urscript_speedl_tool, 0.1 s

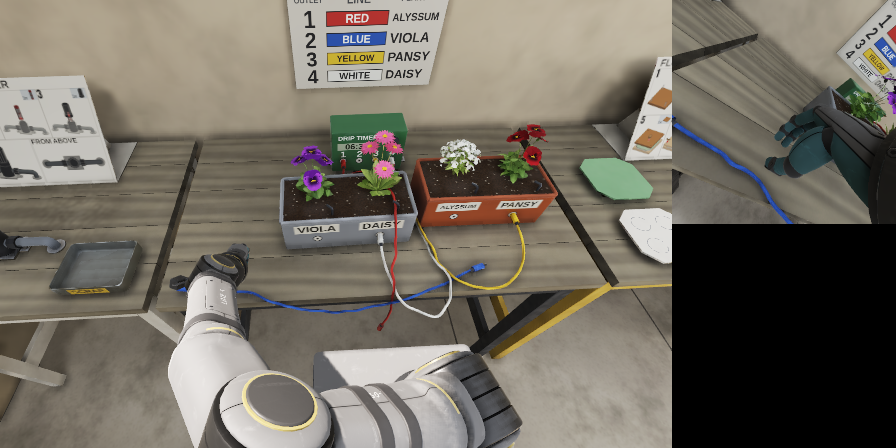R -219 635 342, -13 99 3, 12 -2 99, 25, tips 13 20 104, 20 57 105, 5 58 105. Base. Head -3 53. Camera 1559, 0 80 60, 100 0 0

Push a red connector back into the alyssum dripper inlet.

speedl(in_tool([0.009, 0.000, 0.006, 0.00, 0.00, 0.00]), a=5)
rq_move(174)
set_thumb([0.000, 0.000, 0.000])
set_index([0.000, 0.000, 0.000])
set_middle([0.000, 0.000, 0.000])
set_base([-0.009, 0.212, 0.00])
set_head([0.00, 0.00])
